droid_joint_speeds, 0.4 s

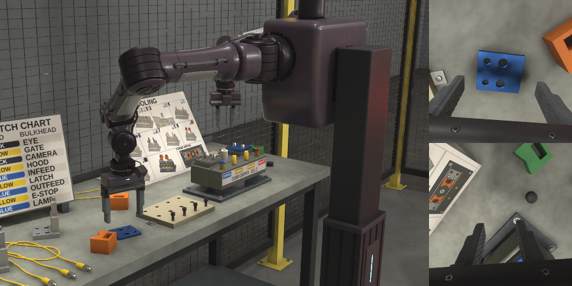R joints 105 42 -121 82 -70 14 -6, 551 -290 161, 0 0 -100, -70 -71 0, 38. L joints 91 71 -122 104 -60 -7 105, 396 375 46, 0 0 -100, 26 97 0, 90. Torso joints 845. Base. Camera -738 1449 657, 59 -77 -25, -79 -61 1

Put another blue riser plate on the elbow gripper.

[0.00, 0.00, 0.00, -0.01, 0.00, 0.00, 0.00, 0.65, -0.05, -0.04, -0.01, -0.05, 0.06, 0.00, -0.02, 0.18, 0.000, 0.000, 0.000, 0.000]
